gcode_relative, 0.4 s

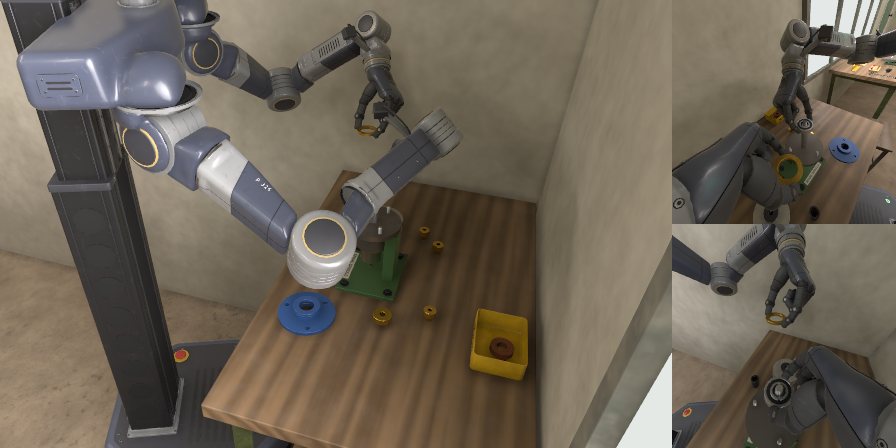R 462 -36 258, -45 20 -87, 40 92 0, 25, tips 15 19 124, 15 74 125, 6 45 63, -10 42 56, -22 42 51. L 461 107 306, -41 -29 -87, -59 81 1, 27, tips 15 -17 125, 15 -74 125, 6 -45 62, -11 -43 56, -22 -41 51. Base. Camera 248 -970 821, 11 81 -58, 99 -12 2

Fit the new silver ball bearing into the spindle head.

T1 G91 G1 X0.4 Y-0.9 Z-29.1 A0.0 B0.0 C0.0 S10.1
T2 G91 G1 X0.0 Y0.0 Z0.0 A0.0 B0.0 C0.0 S12.4
